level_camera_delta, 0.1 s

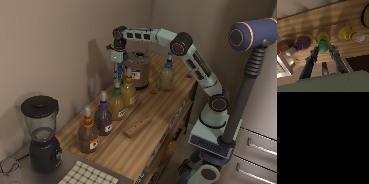R -39 899 1457, 0 100 -1, 39 1 92, 40. Base. Camera 1219, 5 56 82, 100 -9 0

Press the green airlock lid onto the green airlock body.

R500514500500500500493 B500500500
